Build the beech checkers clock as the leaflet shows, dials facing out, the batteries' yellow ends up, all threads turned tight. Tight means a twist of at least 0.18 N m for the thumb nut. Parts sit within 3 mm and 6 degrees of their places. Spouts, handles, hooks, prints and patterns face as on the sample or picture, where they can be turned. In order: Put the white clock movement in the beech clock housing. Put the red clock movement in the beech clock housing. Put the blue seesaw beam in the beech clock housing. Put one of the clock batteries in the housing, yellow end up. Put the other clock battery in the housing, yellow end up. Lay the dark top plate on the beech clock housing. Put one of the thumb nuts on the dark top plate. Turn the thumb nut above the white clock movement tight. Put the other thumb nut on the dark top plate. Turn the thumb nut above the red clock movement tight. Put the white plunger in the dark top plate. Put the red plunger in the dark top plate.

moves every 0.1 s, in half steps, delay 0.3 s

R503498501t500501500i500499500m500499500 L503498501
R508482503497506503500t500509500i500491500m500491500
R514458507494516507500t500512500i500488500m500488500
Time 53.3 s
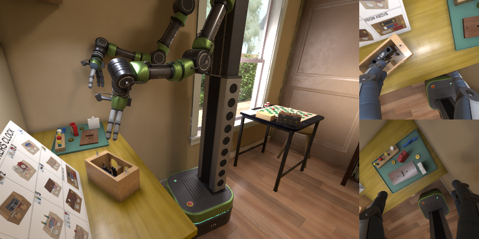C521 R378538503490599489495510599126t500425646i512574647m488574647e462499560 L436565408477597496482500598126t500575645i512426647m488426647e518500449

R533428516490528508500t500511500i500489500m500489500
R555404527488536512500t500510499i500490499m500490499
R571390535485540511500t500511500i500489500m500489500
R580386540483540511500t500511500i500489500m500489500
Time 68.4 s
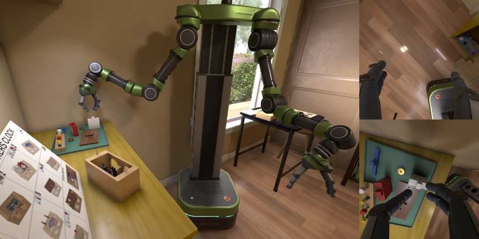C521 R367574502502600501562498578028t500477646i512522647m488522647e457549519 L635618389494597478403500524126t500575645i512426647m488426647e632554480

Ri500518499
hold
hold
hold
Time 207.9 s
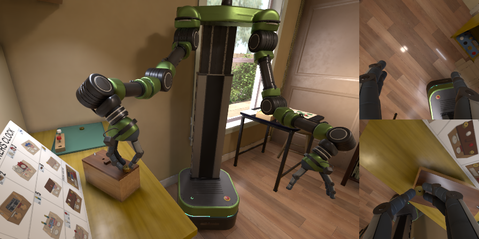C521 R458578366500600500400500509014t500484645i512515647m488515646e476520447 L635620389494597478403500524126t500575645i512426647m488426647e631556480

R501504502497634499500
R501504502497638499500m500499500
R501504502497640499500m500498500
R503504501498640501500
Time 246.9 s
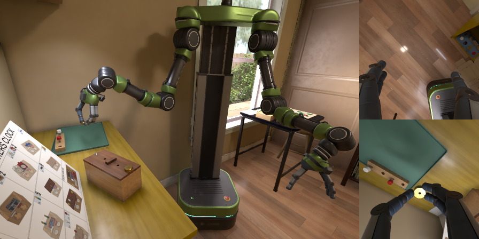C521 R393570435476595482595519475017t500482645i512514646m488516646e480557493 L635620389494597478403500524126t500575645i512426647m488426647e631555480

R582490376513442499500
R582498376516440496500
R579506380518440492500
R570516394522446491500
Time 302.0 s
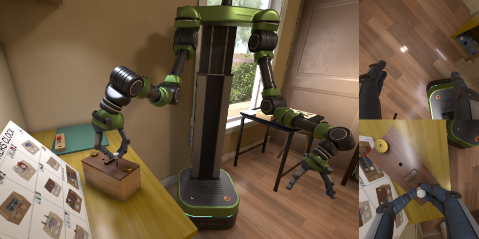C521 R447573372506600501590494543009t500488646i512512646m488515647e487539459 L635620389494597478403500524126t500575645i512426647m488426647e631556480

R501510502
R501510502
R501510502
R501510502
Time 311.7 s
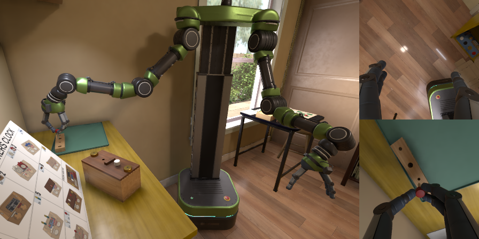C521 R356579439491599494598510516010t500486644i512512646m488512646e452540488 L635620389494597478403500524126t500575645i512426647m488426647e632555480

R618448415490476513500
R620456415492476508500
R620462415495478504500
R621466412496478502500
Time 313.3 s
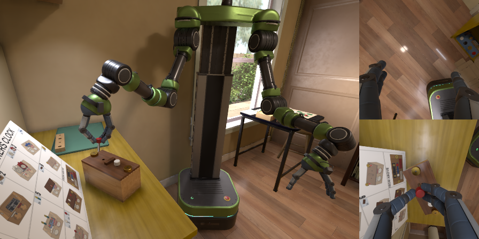C521 R433567382499600497572503570009t500486644i512512646m488512646e482545468 L635620389494597478403500524126t500575645i512426647m488426647e631555480

hold
hold
hold
hold
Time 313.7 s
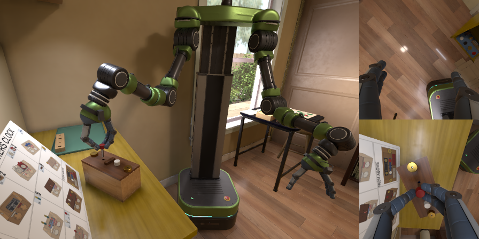C521 R433569381501600501570498571009t500486644i512512646m488512646e481543466 L635620389494597478403500524126t500575645i512426647m488426647e631556480

hold
R499498503
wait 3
Rt500506498m500493497
R501502502501500497500
R501506502502500495500
R499510503501500493500
R501510502501500493500
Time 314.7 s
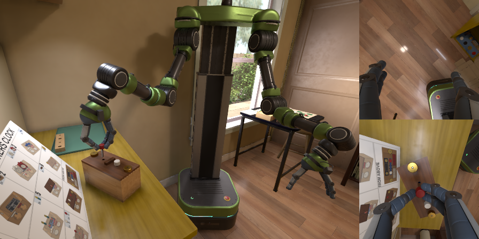C521 R433569381501600501570498571009t500486645i512512646m488512646e481543466 L635620389494597478403500524126t500575645i512426647m488426647e631556480

R501510502
R501510502501500497500
R501510502
R501512502
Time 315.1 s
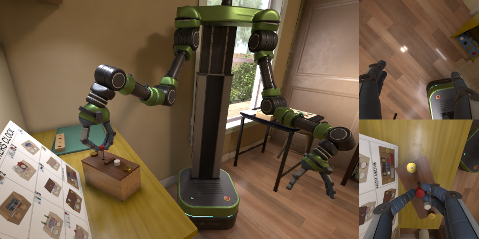C521 R433571381505600502570495571009t500486645i512512646m488512646e480542465 L635620389494597478403500524126t500575645i512426647m488426647e631556480

R501512502
R501512502
R502510504
R502510504
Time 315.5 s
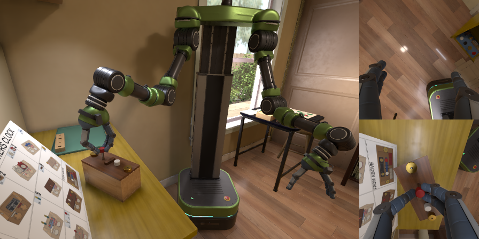C521 R433573381506600503570494571009t500486645i512512646m488512646e480542466 L635620389494597478403500524126t500575645i512426647m488426647e631556480

R502510504
R501510502
R501512502
R501512502
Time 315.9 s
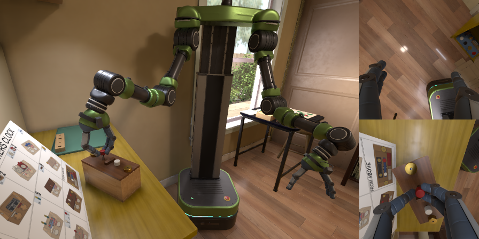C521 R433576381506600503570494571009t500486645i512512646m488512646e480543466 L635620389494597478403500524126t500575645i512426647m488426647e631556480

R501512502
R501510502
hold
hold
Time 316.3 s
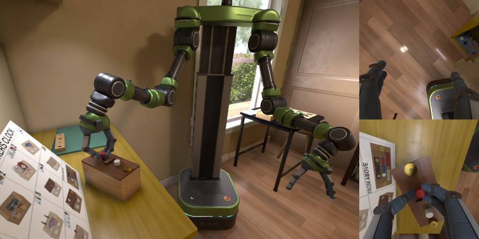C521 R433578381506600503570494571009t500486645i512512646m488512646e480543467 L635620389494597478403500524126t500575645i512426647m488426647e631556480

hold
Rt500503499i500497499m500497499
Rt500501500i500499500m500499500
Rt500498500i500502500m500502500
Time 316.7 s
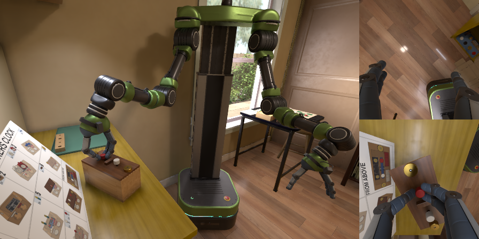C521 R433579381506600503570494571011t500485645i512513646m488513646e480543467 L635620389494597478403500524126t500575645i512426647m488426647e631556480

Rt500497500i500503500m500503500
Rt500496500i500504500m500504500
Ri500504500m500504500
Ri500504500m500504500
Rt500498500i500503500m500503500
Ri500503500
Rm500502500
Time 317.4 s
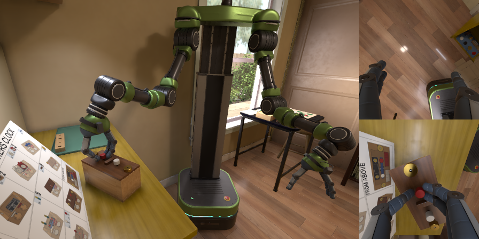C521 R433579381506600503570494571019t500481645i512517646m488517646e480544467 L635620389494597478403500524126t500575645i512426647m488426647e631556480

hold
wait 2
R502474504496500502500t500490500i500509500m500509500
R505446507492500506500t500482500i500518500m500518500
R514416522478500514500t500483500
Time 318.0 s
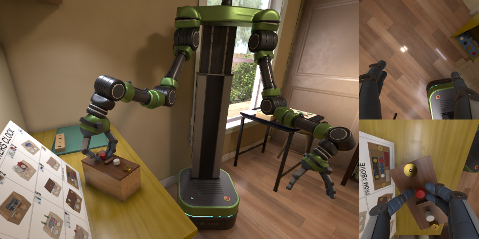C521 R433579381506600503570494571024t500480645i512520646m488520646e480544467 L635620389494597478403500524126t500575645i512426647m488426647e631556480

R524404542465500521500i500511500m500511500
R530408555463500524500
R530418555466502523500
R522438543475502519500
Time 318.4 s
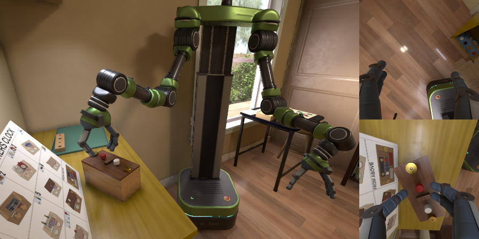C521 R434570382501600494570503571055t500463645i512535646m488535646e483548472 L635620389494597478403500524126t500575645i512426647m488426647e631556480

R515456526484500513500
R505476513490500508500
hold
hold
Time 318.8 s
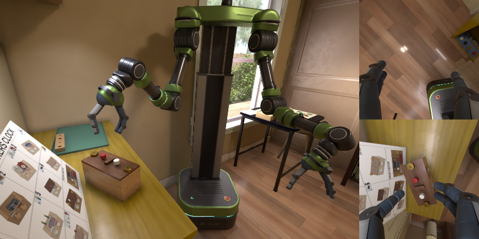C521 R438556390487596475569526568060t500461645i512538646m488538646e489555481 L635620389494597478403500524126t500575645i512426647m488426647e631555480

hold
hold
hold
hold
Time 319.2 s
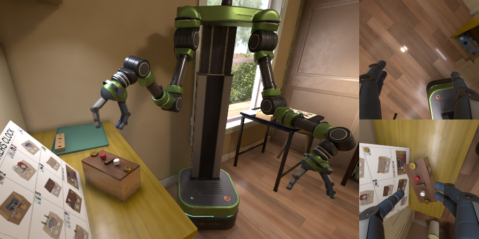C521 R438554391485595473568530567060t500461645i512538646m488538646e490556482 L635620389494597478403500524126t500575645i512426647m488426647e631555480

hold
R501498502
hold
hold
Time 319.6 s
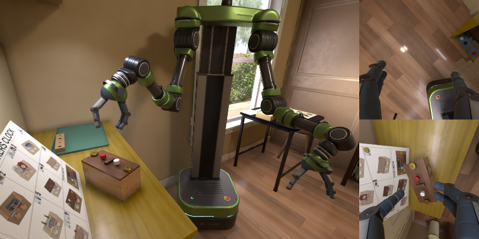C521 R438554391485595473568530567060t500461645i512538646m488538646e490556482 L635620389494597478403500524126t500575645i512426647m488426647e631555480

hold
hold
hold
hold
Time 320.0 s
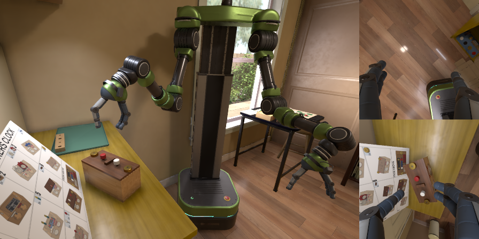C521 R438554391485595473568530567060t500461645i512538646m488538646e490556482 L635620389494597478403500524126t500575645i512426647m488426647e631555480

done
